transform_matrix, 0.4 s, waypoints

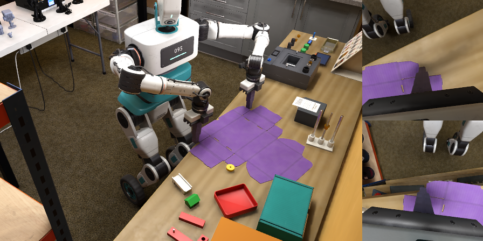R 411 -135 13, 0 -7 -100, 3 100 -7, 0. L 417 239 13, 0 6 -100, 3 100 6, 0. Base. Camera 1157 -957 1064, -54 53 -65, 68 73 2
right matrix: -1.000 0.031 -0.003 0.411 0.032 0.997 -0.068 -0.135 0.001 -0.068 -0.998 0.013; gripper: 0.000
left matrix: -1.000 0.026 0.001 0.417 0.026 0.998 0.062 0.239 0.001 0.062 -0.998 0.013; gripper: 0.000
base: 0.000 0.000 0.000

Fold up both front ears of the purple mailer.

right matrix: -1.000 0.025 -0.007 0.406 0.025 0.998 -0.053 -0.119 0.006 -0.053 -0.999 0.019
left matrix: -1.000 0.029 -0.001 0.412 0.029 0.998 0.056 0.245 0.003 0.056 -0.998 0.020
